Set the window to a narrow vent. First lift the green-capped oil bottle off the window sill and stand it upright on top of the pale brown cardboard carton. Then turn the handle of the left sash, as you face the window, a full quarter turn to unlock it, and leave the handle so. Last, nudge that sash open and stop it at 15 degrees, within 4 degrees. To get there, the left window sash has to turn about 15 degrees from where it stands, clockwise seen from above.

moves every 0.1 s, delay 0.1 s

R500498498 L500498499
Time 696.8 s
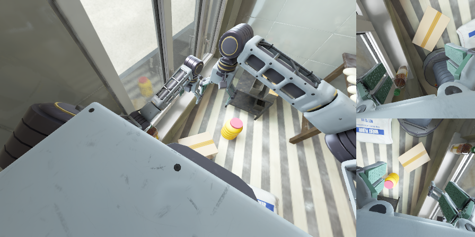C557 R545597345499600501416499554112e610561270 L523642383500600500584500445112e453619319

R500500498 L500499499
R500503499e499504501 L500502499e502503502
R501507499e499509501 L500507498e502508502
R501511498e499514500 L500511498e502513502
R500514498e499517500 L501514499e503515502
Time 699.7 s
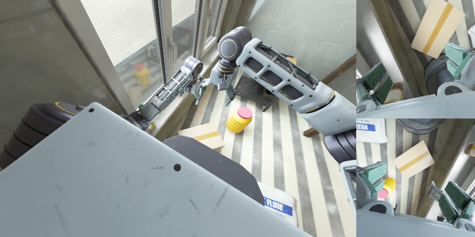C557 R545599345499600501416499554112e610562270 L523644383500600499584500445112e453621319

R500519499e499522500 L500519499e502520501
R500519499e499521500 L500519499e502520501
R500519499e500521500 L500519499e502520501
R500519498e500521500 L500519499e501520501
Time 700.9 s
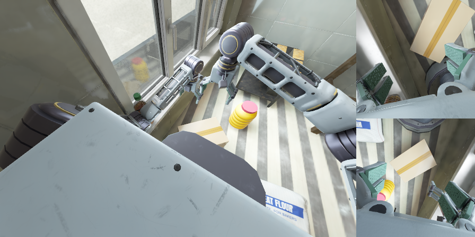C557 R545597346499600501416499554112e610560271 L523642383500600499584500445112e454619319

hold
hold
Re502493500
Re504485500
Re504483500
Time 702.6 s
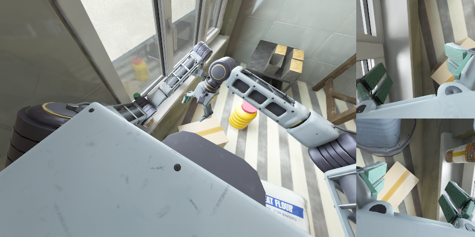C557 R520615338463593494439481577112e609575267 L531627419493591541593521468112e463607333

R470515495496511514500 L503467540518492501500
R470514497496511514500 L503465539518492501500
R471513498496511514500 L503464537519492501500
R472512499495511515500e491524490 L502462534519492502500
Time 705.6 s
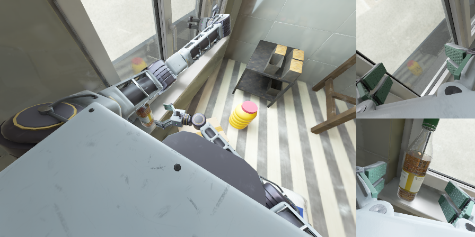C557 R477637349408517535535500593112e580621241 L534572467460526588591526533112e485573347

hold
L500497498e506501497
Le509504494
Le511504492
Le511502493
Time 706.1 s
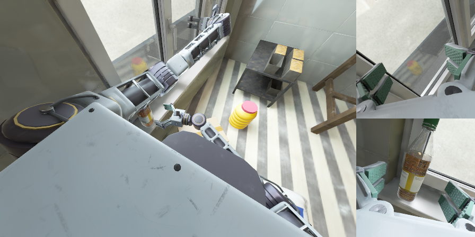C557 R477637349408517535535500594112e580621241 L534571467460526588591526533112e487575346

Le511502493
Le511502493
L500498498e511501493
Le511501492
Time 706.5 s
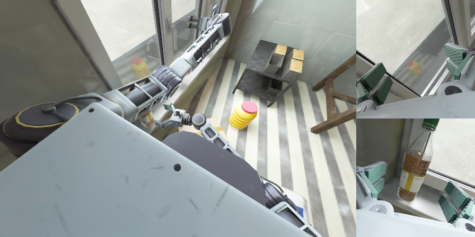C557 R477637349408517535535500594112e580621241 L534571467460526588591526533112e490577343

Le512499494
hold
hold
hold
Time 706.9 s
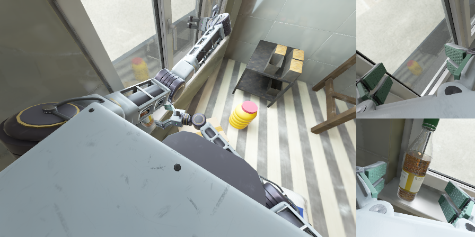C557 R477637349408517535535500594112e580621241 L534571467460526588591526533112e494578340

hold
R500498499e506495506
Re513490511
Re516487513
Re514487513
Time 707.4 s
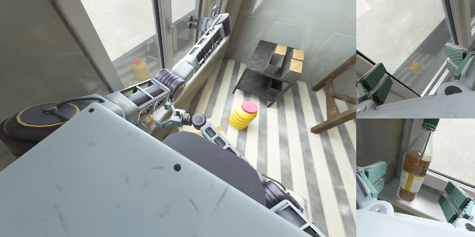C557 R477637349408517535536500593112e583619243 L534571467460526588591526533112e494578340

R501498499e513487512
Re511487512
Re510487512
Re509487511
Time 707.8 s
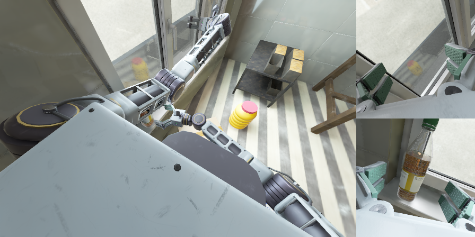C557 R477637349408517535536500593112e590613248 L534571467460526588591526533112e494578340

Re508488511
R501498500e507488510
Re506489510
R500497500e504489509
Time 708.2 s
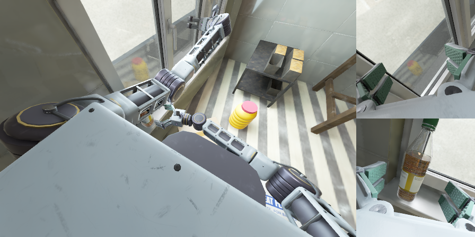C557 R477637349408518535535500594112e594608253 L534571467460526588591526533112e494578340

R494499500e498494508
R488501502e489500507
R479504505e479504509
R472504508e472504511
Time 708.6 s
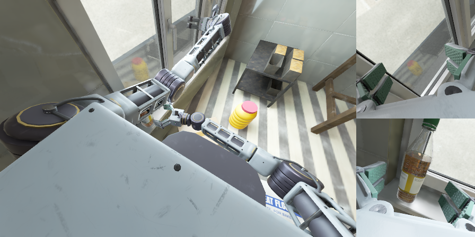C557 R474638350408518535535500594112e593605256 L534571467460526588591526533112e494578340

R468504509e467504512
R467504510e466502511
R470502509501501500500e468500510 L500498498
R474500508
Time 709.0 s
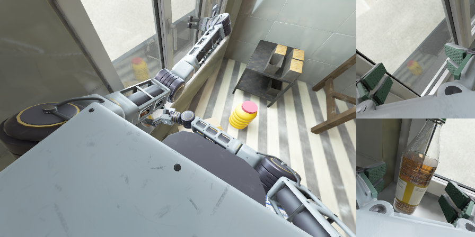C557 R461640354408517534535500594112e580606261 L534571467460526588591526533112e494578340

R476499508
R476498507
R480498506
R486498504
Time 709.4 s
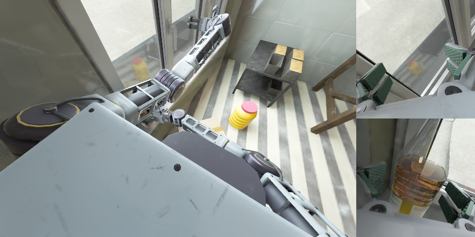C557 R450641358408517535535500594112e568606265 L534572467460526588591526533112e494578340

R493498502
R498498500500500500500
hold
R500498498500500500460
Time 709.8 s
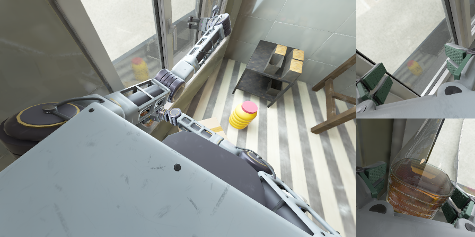C557 R446641360408517535536500593112e563605266 L534572467460526588591526533112e494578340

R500498498500500500460
R501498499500500500460
R501498499500500500463
hold
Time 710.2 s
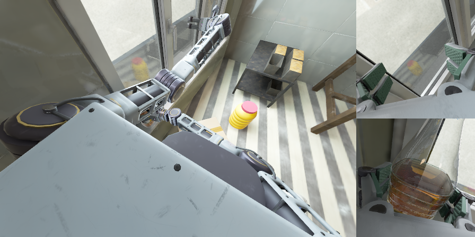C557 R446641360408517535536500593087e564605266 L534572467460526588591526533112e494578340

hold
hold
hold
hold
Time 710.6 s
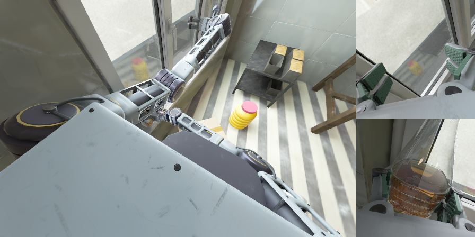C557 R446641360408517535536500593075e564605266 L534572467460526588591526533112e494578340

hold
hold
R501494498
R503489497
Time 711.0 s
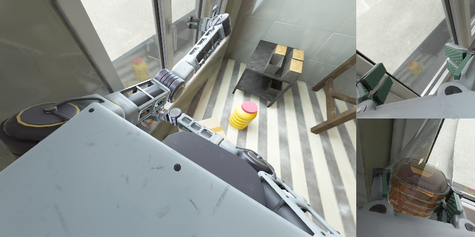C557 R446641360408517535535500593075e564605266 L534572467460526588591526533112e494578340

R510483493
R517480489
R524484485
R523488484
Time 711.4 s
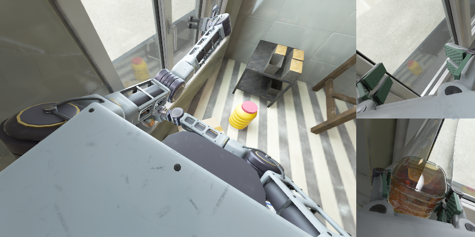C557 R451637357408518535536500593075e572604265 L534572467460526588591526533112e494578340

R518492488e522498495
R512493492e514498497
R506494495e506500499
Re501500500
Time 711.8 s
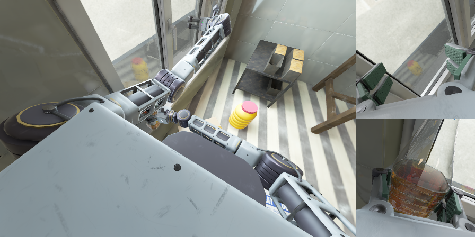C557 R458634352408517535536500593075e583603263 L534572467460526588591526533112e494578340

hold
hold
R507497500500501500500
R516497501500503500500
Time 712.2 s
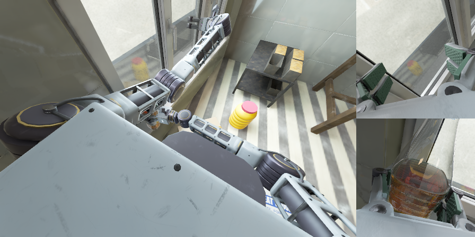C557 R459634351408517535535500594075e584603263 L534572467460526588591526533112e494578340

R529497503500506500500
R539497505501507500500
R546498506501508500500
R549498506500509500500
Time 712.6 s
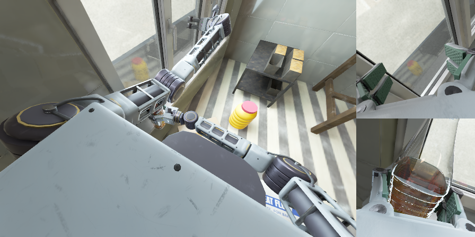C557 R468634352410517541541500591075e592603259 L534572467460526588591526533112e494578340

R550501506500510500490
R550506506500510500500
R548513506500510500500
R546516506500510500500e508515473
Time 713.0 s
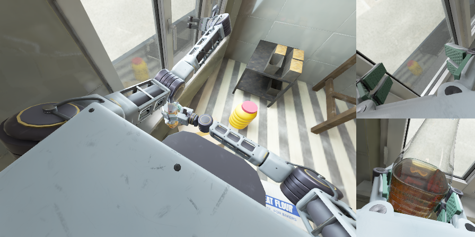C557 R492636356418518554555500583074e603604249 L534572467460526588591526533112e494578340

R544522505500510500500e502518472
R542526504500511500500e496520472
R540528504500511500500e491521472
R540528504500511500500e488521475 L499498497501500500500
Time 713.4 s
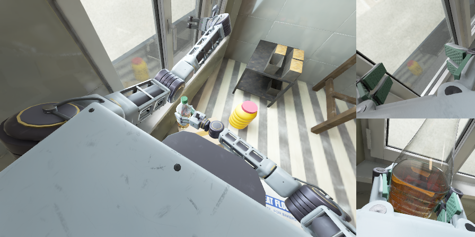C557 R511646358427518566567500574074e605611236 L534572467460526588591526533112e494578340

R540529504500511500500e486519477 L497501495502499500500
R540529504500511500500e483518480 L493504492504498501500
R539528505500510500500e480516484 L489507487508496501500
R539528505500510500500e479514488 L484512482511495501460
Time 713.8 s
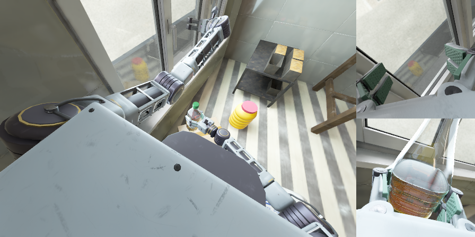C557 R529660360439517577578500562074e598620225 L533573465459523588590525535112e492582339

R539528505500511500500e478513491 L481515478513494501460
R538529504500511500500e478511495 L480516475514493501460
R534532504500510500500e475510502 L480517472515493501460
R528535504500508500500e473507510 L480517470515493502469
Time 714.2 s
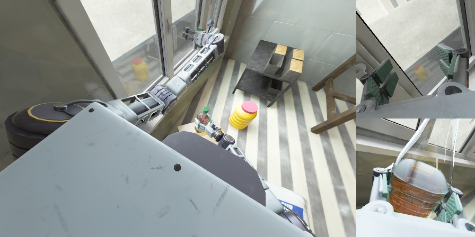C557 R546674363451517586587500550074e589626220 L525580457452507587587519547080e485595335

R516535502e474504517 L479518469515492502500
R505530501500502500500 L480517468515492501500
R499521500 L482517468514493501500
R498513500 L484515471513494501500
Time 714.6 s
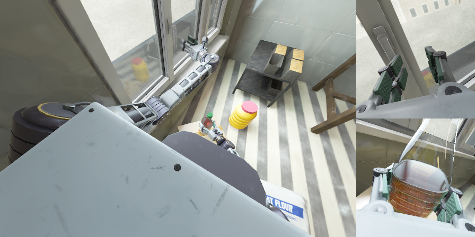C557 R555690364458517589590499543074e577628226 L517588444443488581581508558050e476607329

R500508500499500500500 L488511477510495501500
R499507500 L492507484506496501500
R501502500 L496502491
L499499497501499500500
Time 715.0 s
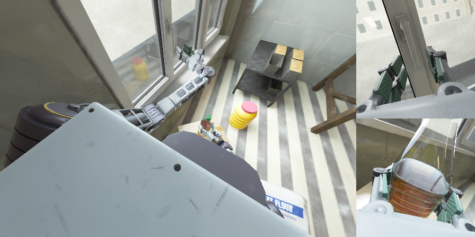C557 R554696364458517589590500543074e574627230 L512593435439477576577501563050e471612325

R500500498
hold
hold
hold
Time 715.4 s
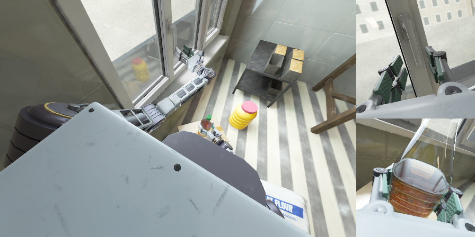C557 R554696364458517589590500543074e574627231 L511594434438476574577500564050e471612325

hold
hold
hold
R500501498500500500537 L496496504501500500494
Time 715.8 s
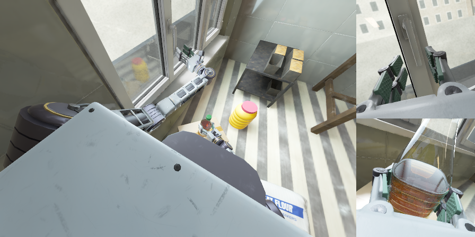C557 R554696364458517589590500543074e574627231 L511594434438476574577500564050e471612325

L491493510
L486491516
L484491518
L483490518
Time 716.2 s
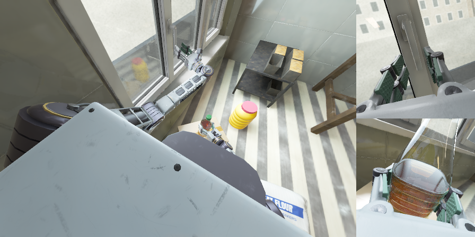C557 R554696364458517589590500543074e574627231 L508592439438475574576500564044e470611327

L484490518
R502494495 L486492514
R505489489 L489494510500500500460
R509483482 L494495505500500500460
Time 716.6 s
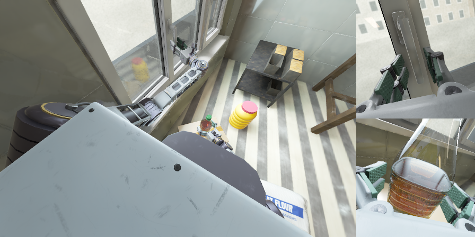C557 R555696363458517589590500543112e574627229 L501589447437475574576500564044e468608331

R512478476 L499496501500500500461
R514474471
R515471468
R515469466
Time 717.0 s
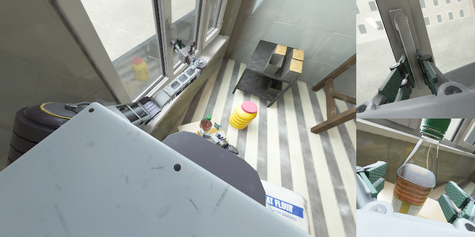C557 R559688354458518589591500542112e583629213 L500589449437475574576500565016e467607332

R516469466
R516470468 L499498497499500501500
R514473471 L498498495496500502500
R511479478 L495497492492500505500
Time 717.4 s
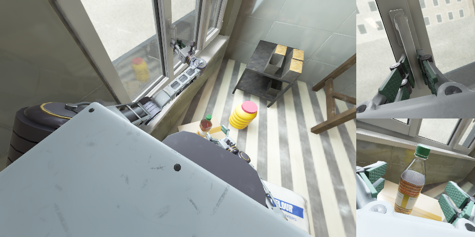C557 R566675339458518589591500542112e595625195 L500589448438475574577500564016e467607332

R507485485 L493497488486500508500
R504490492 L491496484482500511500
L490494483481500512500
L490493483481499512500
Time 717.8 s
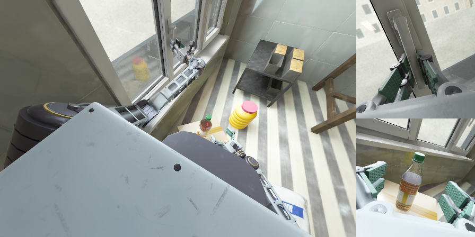C557 R569669332458517589591500543112e599622186 L498589446440480577576514563016e462611328

L490492483481499512500
L490490484481499512500
L491489484482499512500
L491488484482498512500
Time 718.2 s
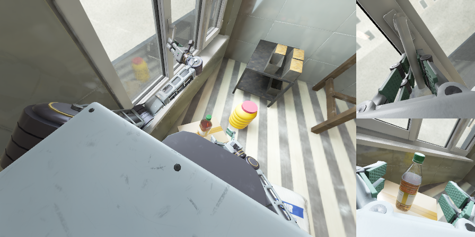C557 R569669332458517589590500543112e599622186 L495587441443490581573539556016e457614325

L491487484482498512500
R500498498 L491485485481499512500
L491484485482499512500
L492483486482499512500
